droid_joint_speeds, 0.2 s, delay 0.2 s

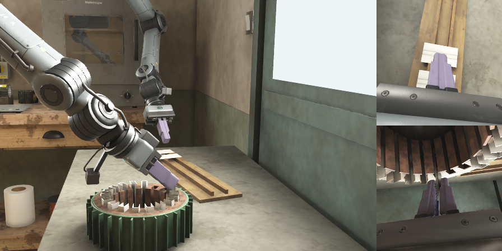R joints 26 56 -67 77 -15 13 43, 489 -303 97, 48 56 -68, -76 65 0, 10. L joints 13 57 -86 105 15 -14 -142, 290 166 77, 49 -51 -71, -73 -69 0, 0. Torso joints 653. Base. Camera 785 -1033 353, -32 93 -18, 94 33 1

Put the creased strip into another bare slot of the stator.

[0.00, 0.01, 0.00, 0.02, 0.00, -0.01, 0.01, 0.74, 0.00, 0.00, 0.00, 0.00, 0.00, 0.00, 0.00, 1.00, 0.000, 0.000, 0.000, 0.00]
